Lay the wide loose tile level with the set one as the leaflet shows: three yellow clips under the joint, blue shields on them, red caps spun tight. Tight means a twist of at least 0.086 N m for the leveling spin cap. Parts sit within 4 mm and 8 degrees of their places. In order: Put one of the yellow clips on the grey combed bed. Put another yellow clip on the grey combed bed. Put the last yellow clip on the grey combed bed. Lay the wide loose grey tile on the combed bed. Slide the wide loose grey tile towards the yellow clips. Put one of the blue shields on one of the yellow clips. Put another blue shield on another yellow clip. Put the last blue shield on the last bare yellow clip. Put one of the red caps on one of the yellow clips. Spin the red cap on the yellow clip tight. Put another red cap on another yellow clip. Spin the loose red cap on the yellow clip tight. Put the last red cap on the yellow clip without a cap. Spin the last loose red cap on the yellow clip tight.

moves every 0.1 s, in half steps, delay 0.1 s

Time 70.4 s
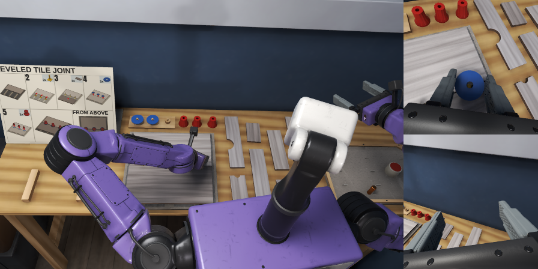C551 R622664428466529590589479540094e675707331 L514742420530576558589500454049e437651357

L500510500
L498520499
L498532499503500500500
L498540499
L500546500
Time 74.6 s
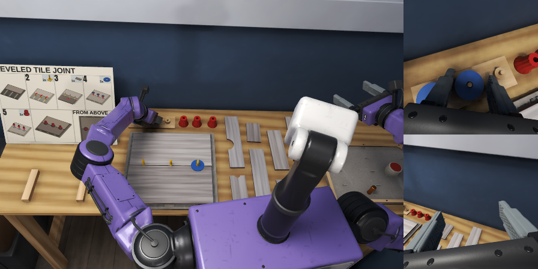C551 R622664428467529590589479540094e675707331 L467754475527580554589500454056e441678368

L502500501500500500487
hold
hold
hold
L498500499500500500496
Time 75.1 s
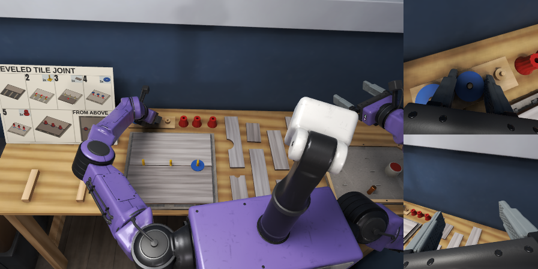C551 R622664428466529590589479540094e675707331 L467755475527580554589500454047e442679368

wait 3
L500482500
L501462496
L512436474500498500500
L524422441500496500500
L537424408500494500500e457394439
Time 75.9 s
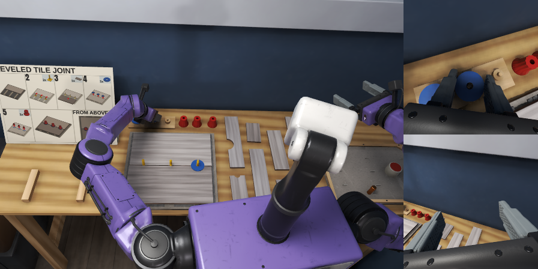C551 R622664428467529590589479540094e675707331 L468751474527580554589500454047e441676367

L546436382500492500500
L554454364498492499500
L557468357498490499500
L560480354497490497500
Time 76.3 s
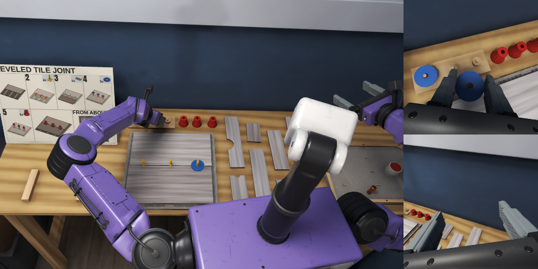C551 R622664428466529590589479540094e675707331 L473740459525579556591501458047e435659358

L558490352497490500500
L558500352496490499500
L556510355497492500500
L549526379498492499500
